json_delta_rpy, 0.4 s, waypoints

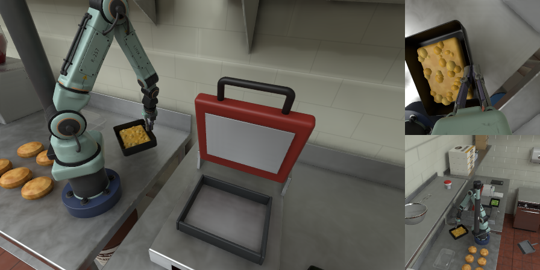R 227 204 103, -4 34 -94, 99 14 0, 3. Camera 135 -524 554, 35 75 -56, 92 -39 5

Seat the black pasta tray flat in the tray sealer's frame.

{"arm": {"position": {"x": 29.3, "y": -73.2, "z": 70.8}, "rotation": {"roll": -0.1, "pitch": 0.2, "yaw": -29.3}, "grip": 0.01}}
